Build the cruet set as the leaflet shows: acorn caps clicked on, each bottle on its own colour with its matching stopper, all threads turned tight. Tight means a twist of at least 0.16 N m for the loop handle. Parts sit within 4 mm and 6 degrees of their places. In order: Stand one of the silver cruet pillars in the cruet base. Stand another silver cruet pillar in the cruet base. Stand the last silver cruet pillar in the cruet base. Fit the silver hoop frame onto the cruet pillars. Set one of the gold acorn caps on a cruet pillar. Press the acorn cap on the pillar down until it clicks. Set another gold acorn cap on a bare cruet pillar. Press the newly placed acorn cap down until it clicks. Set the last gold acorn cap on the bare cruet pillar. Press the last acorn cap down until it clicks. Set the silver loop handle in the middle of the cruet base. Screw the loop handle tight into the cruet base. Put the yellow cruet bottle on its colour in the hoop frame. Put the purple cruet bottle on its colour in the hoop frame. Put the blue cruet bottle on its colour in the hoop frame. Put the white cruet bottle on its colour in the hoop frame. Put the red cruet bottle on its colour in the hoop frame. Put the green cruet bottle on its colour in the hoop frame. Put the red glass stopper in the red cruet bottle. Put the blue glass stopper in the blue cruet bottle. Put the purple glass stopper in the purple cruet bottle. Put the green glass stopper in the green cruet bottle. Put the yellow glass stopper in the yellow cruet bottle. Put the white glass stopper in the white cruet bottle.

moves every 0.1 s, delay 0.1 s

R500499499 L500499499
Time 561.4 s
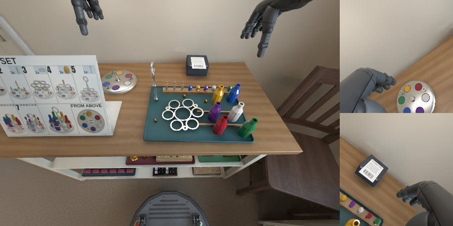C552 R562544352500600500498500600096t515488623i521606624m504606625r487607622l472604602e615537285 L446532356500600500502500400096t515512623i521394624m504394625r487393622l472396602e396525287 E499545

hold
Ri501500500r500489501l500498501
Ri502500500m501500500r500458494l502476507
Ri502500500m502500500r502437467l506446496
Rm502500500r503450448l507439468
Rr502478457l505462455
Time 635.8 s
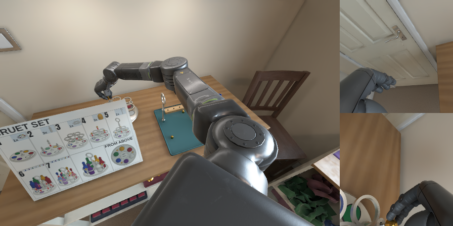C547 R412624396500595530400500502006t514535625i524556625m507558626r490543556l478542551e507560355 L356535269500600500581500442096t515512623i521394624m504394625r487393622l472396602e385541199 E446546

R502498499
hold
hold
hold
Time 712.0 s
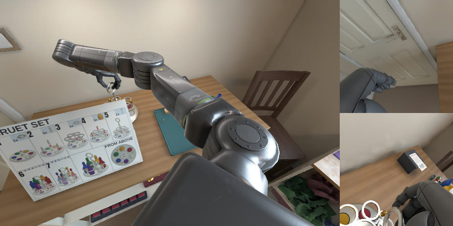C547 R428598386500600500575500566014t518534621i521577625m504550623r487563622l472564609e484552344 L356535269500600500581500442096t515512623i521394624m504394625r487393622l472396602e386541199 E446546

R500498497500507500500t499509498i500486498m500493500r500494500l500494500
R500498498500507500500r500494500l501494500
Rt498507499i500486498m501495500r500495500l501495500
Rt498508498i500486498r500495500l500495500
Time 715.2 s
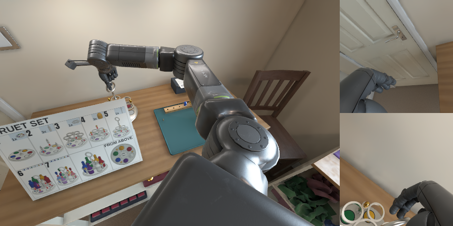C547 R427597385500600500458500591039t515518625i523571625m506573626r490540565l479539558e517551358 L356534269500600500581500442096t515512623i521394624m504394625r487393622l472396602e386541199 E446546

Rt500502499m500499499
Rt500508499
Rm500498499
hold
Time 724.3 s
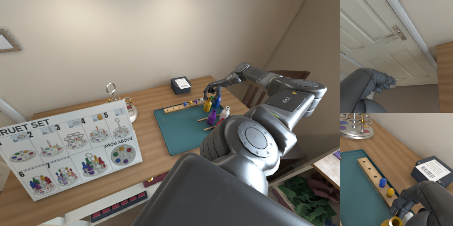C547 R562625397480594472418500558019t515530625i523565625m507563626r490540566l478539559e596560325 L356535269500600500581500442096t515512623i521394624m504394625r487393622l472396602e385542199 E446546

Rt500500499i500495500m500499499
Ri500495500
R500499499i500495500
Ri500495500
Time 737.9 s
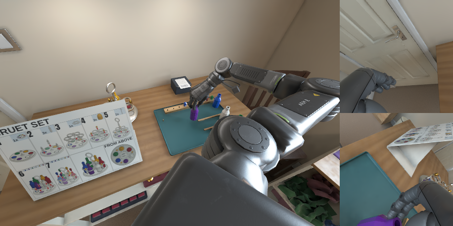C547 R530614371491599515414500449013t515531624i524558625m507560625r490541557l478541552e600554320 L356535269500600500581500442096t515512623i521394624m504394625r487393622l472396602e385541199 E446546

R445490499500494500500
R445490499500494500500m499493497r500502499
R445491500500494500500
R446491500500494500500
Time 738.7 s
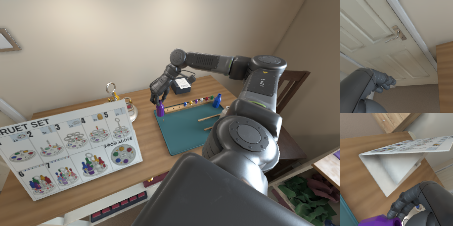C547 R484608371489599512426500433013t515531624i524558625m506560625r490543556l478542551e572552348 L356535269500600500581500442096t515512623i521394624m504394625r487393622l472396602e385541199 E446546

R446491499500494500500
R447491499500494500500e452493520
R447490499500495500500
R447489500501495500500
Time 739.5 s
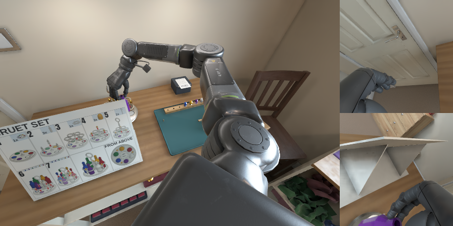C547 R439602371488599509436499423013t515531624i524558625m506560625r490543556l478542551e529550359 L356535269500600500581500442096t515512623i521394624m504394625r487393622l472396602e386541199 E446546

R482499499
R494498499
hold
hold
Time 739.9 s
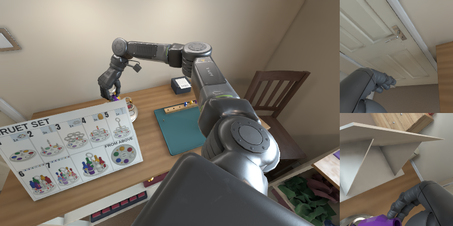C547 R434602371488599509437499423013t515531624i524558625m506560625r490543556l478542551e524549359 L356535269500600500581500442096t515512623i521394624m504394625r487393622l472396602e386541199 E446546

Rt500511497i499496499m500492497
hold
R501498499
R502498498
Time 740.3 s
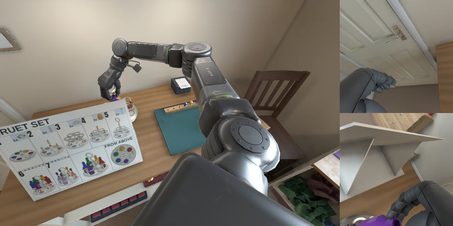C547 R434602371488599509436499423013t515531624i523558625m507560626r490543556l478542551e524549359 L356535269500600500581500442096t515512623i521394624m504394625r487393622l472396602e386541199 E446546

hold
hold
hold
hold
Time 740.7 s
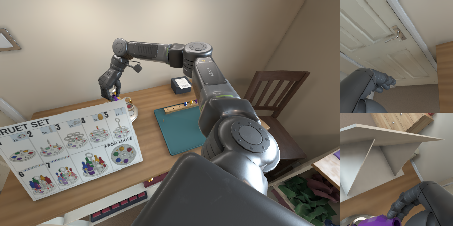C547 R435602371488599509436499423013t515531624i523558625m507560626r490543556l478542551e524549359 L356535269500600500581500442096t515512623i521394624m504394625r487393622l472396602e385541199 E446546

R499508498
R498517498
R498519498
R499517499
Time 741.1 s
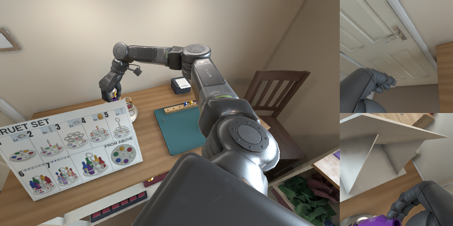C547 R434608370488599509437499423013t515531624i523558625m507560626r490543556l478542551e523552359 L356535269500600500581500442096t515512623i521394624m504394625r487393622l472396602e386541199 E446546

R501518499
R501521498
R501521498e495507500
R501520498
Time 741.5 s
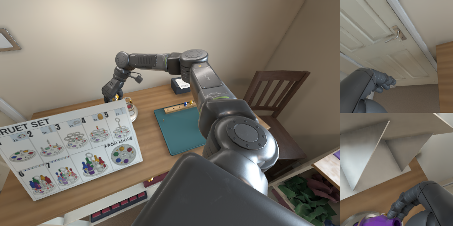C547 R434617370488599509436499423013t515531624i523558625m507560626r490543556l478542551e523555359 L356535269500600500581500442096t515512623i521394624m504394625r487393622l472396602e385541199 E446546

R501514499
R501509499
Rm499492496
hold
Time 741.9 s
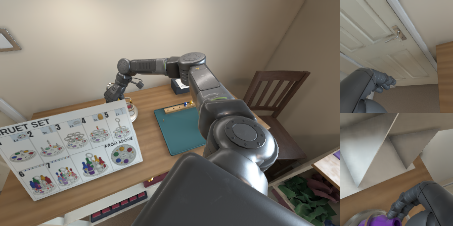C547 R434622370488599509437499423013t515531624i523558625m507559625r490543556l478542551e522557359 L356535269500600500581500442096t515512623i521394624m504394625r487393622l472396602e385541199 E446546

hold
hold
R500500499500499500500t500506498i500498499m500496498
R500500499500498500500t500499500i501500500m501500500
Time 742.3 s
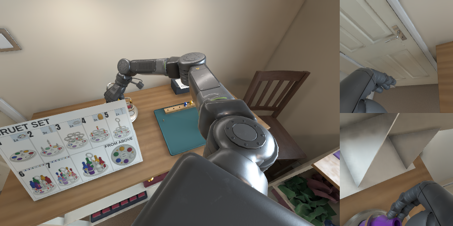C547 R434622370488599509437499422013t515530624i523558625m506559625r490543556l478542551e522557359 L356535269500600500581500442096t515512623i521394624m504394625r487393622l472396602e385541199 E446546

R500499499500497500500i500501500m500501500
Rt500499500i500502500m500502500
R501498499t500499500i499503500m499502500
R502494498t500498500i500503500m500503500
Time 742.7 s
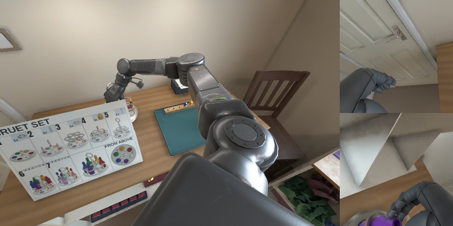C547 R434622370488599509439499421017t515528625i524560625m506561625r490543556l478542551e521558358 L356535269500600500581500442096t515512623i521394624m504394625r487393622l472396602e386541199 E446546

R509483497501501500500t500492500i500510500m500509500r500498503l500499502
R520474495501502500500t500494500m500509500r500499503l501498505
R536479494501505500500t500497500i500507500m500506500r500498506l500499504
R548490495501507500500e553491498
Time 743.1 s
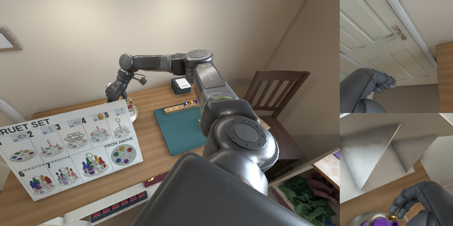C547 R442615369488599511436500423032t515522625i524570625m506570625r490542560l478540555e533554359 L356535269500600500581500442096t515512623i521394624m504394625r487393622l472396602e386541199 E446546

R554496500501509501500l500500502
R554498505501510501500r500500502
R553500509502511501500r500500502
R553500511502512500500r500500502l500500502
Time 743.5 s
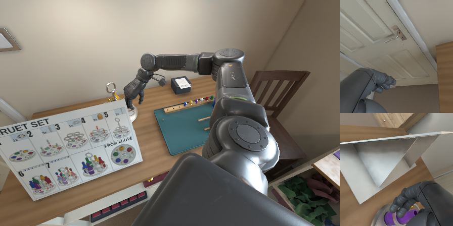C547 R465614371488598515426501433033t515523625i524570625m506571625r490541563l478540557e556552355 L356535269500600500581500442096t515512623i521394624m504394625r487393622l472396602e385541199 E446546

R552499512502512500500r500500502
R551498513502512500500r500500502
R552499514502513501500l501500501
R552499514502514501500
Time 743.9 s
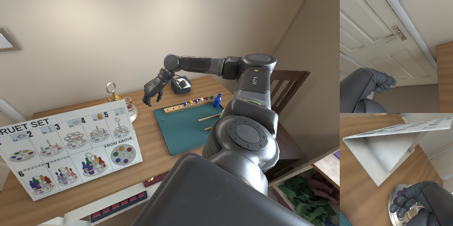C547 R487614378490598520414502448033t515523625i524570625m506571625r490541566l478540559e576552345 L356535269500600500581500442096t515512623i521394624m504394625r487393622l472396602e385541199 E446546

R552499514503514501500l501499501
R551499514503514500500e533502472
R552499514502514500500e530504471
R551499514502514501500
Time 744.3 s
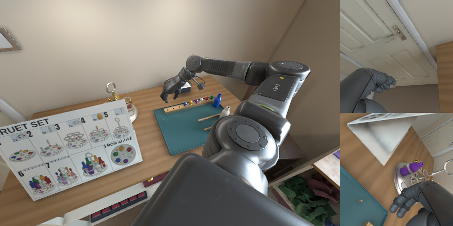C547 R509614385494597525406502467033t515523625i524570625m506571625r490541566l479539560e590553333 L356535269500600500581500442096t515512623i521394624m504394625r487393622l472396602e385541199 E446546

R551499514503514501500
R552500514503513500500
R551499515502513500500
R551499515502513501500
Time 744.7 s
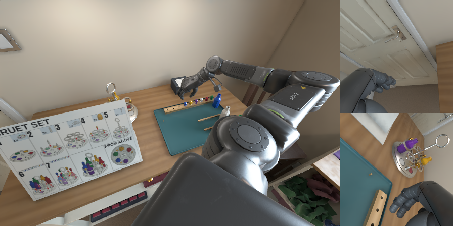C547 R528614391497596529401502484033t515523625i524570625m506571625r490541566l479539560e597553324 L356535269500600500581500442096t515512623i521394624m504394625r487393622l472396602e385541199 E446546

R551499515502513501500
R551499515503512500500
R552499515502512500500
R551499515502511500500
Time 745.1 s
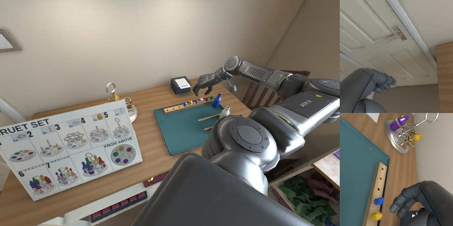C547 R553614398502595532400501505033t515523625i524570625m506571625r490541566l479539560e603555314 L356535269500600500581500442096t515512623i521394624m504394625r487393622l472396602e385541199 E446546

R550499515502510500500
R549501514502508500500
R542504512501505500500
R531506509501503500500
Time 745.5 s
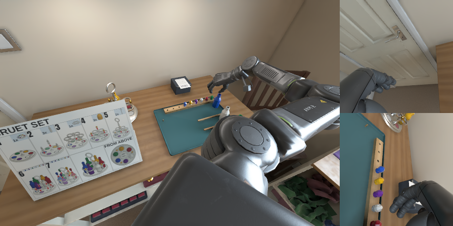C547 R574615405505594533401499517033t515523625i524570625m506571625r490541566l479539560e604557312 L356535269500600500581500442096t515512623i521394624m504394625r487393622l472396602e385541199 E446546

R516504505
R504501501
hold
hold
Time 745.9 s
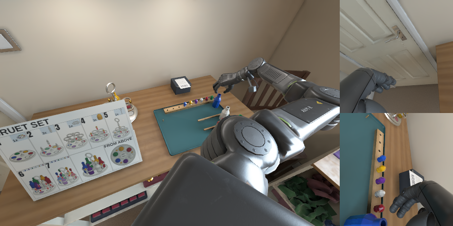C547 R578617406505594534402499518033t515523625i524570625m506571625r490541566l479539560e603558313 L356535269500600500581500442096t515512623i521394624m504394625r487393622l472396602e385541199 E446546

hold
hold
R499499500
R498499501
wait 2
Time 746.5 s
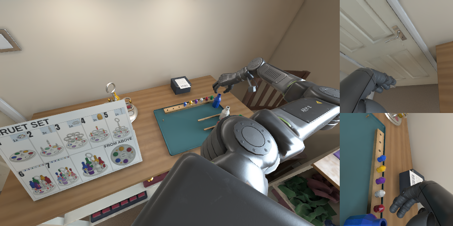C547 R578617406506594534402500518033t515523625i524570625m506571625r490541566l479539560e603558313 L356535269500600500581500442096t515512623i521394624m504394625r487393622l472396602e385541199 E446546

R499498499
hold
R500503499
R500511498
R500516498499500499500
R500517499
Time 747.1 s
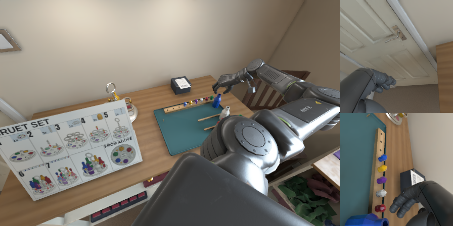C547 R578620406506594534402500518033t515523625i524570625m506571625r490541566l479539560e603560314 L356535269500600500581500442096t515512623i521394624m504394625r487393622l472396602e385541199 E446546

R499513499500500500500
hold
R500500499
hold
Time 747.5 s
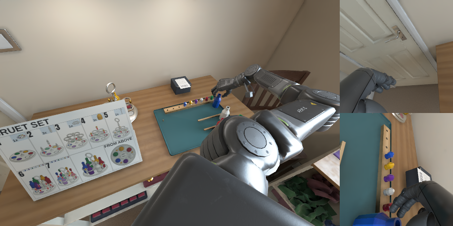C547 R578625406506594533402500518033t515523625i524570625m506571625r490541566l479539560e603561314 L356535269500600500581500442096t515512623i521394624m504394625r487393622l472396602e385541199 E446546

hold
Rt500506500i500496500m500495500
hold
Rt500506500i500496500m500495500
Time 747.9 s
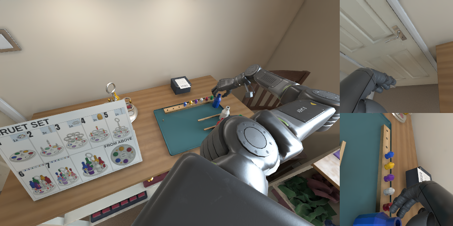C547 R579625406506594533402500518025t515527625i524568625m506567625r490541566l479539560e603561314 L356535269500600500581500442096t515512623i521394624m504394625r487393622l472396602e385541199 E446546

Rt500505500i500496500m500495500
Rt500505500i500496500m500495500
Rt500505500i500496500m500495500
Rt500500499i500496500m500499500
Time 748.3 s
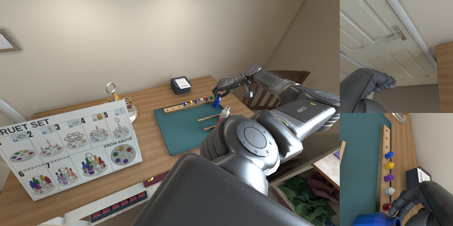C547 R579625406506594533402500518017t515531625i524563625m506562626r490541566l479539560e603561314 L356535269500600500581500442096t515512623i521394624m504394625r487393622l472396602e385541199 E446546

Rt500500499i500496500
Ri500497500m500500499
Rt500507499i500500499m500497499l500500499
Rt501512497i499498499m500495498r500500497l500500498
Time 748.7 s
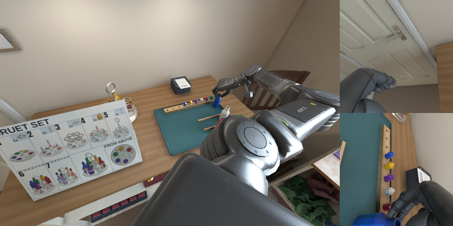C547 R579625406506594533402500518016t515531624i524561625m506562625r490541566l479539560e603561314 L356535269500600500581500442096t515512623i521394624m504394625r487393622l472396602e385541199 E446546

Rl501500497
R499498499t501509498r500500497
R499496499r500500497l501501497
R493489497t500508498r500500497
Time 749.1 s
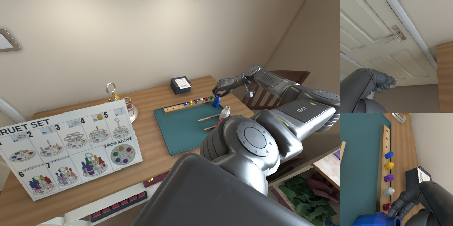C547 R579624406506594533402500518014t516533624i523561625m506562625r490540562l479539556e603561314 L356535269500600500581500442096t515512623i521394624m504394625r487393622l472396602e385541199 E446546

R482480494500499500500r500500497l500500498
R469477489500498500500r500500497l500500498
R457481485500496500500
R451486483500495500500t500510498i500496499m500494498r500501497l500501498
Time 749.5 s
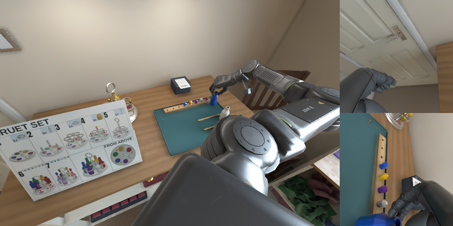C547 R567617402505594533401500515014t515533624i523561625m506562625r490540559l479540553e604557311 L356535269500600500581500442096t515512623i521394624m504394625r487393622l472396602e384541199 E446546

R449488483499495500500t500511497m500493498
R449489483499494500500i499495498m500493497
R450488483500494500500r499501499l500501499
R449488482500494500500
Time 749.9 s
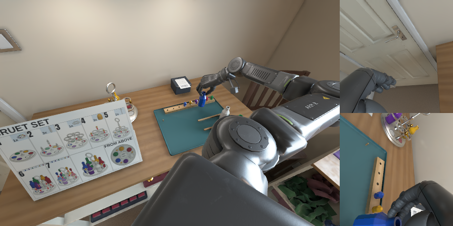C547 R546612394503594533400501507013t515533625i523560625m507562625r490541557l479541552e604552313 L356535269500600500581500442096t515512623i521394624m504394625r487393622l472396602e385541199 E446546

R449489482499493500500i500497499m499493497r499501499l500501499
R449488482499493500500
R449488482500493501500e490499517
R450489482500493501500e488501519
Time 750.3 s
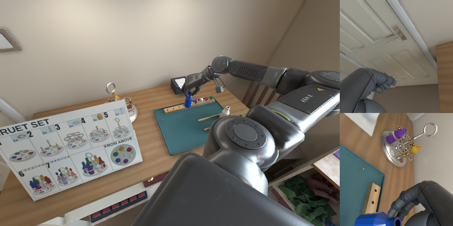C547 R524608387500595533400501497013t515533625i524560625m506562625r490542556l478542551e601549319 L356535269500600500581500442096t515512623i521394624m504394625r487393622l472396602e385541199 E446546

R451489483499492500500
R450488483499492500500
R450488482500492500500
R450488482500493500500
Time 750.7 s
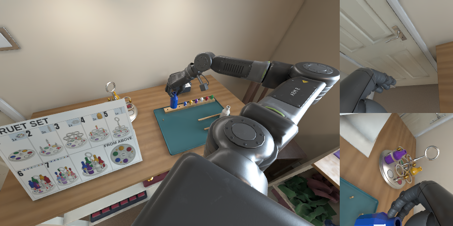C547 R503603379496595532401501485013t515533625i524560625m506561625r490542556l478542551e593549329 L356534269500600500581500442096t515512623i521394624m504394625r487393622l472396602e385541199 E446546

R450488482499493501500
R450488482499492501500
R450488482500492500500
R450488483500493500500
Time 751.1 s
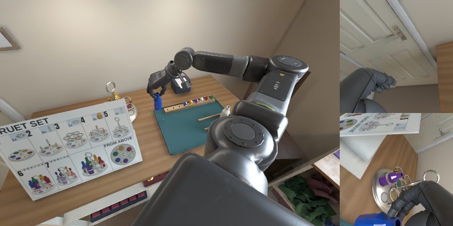C547 R482599372493595530403500474013t515533625i524560625m506562625r490542556l478542551e581550341 L356534269500600500581500442096t515512623i521394624m504394625r487393622l472396602e385541199 E446546

R450488482500493500500
R450488482500493501500e459501526
R450488482500493501500e456497523
R450488484500494500500e454498520
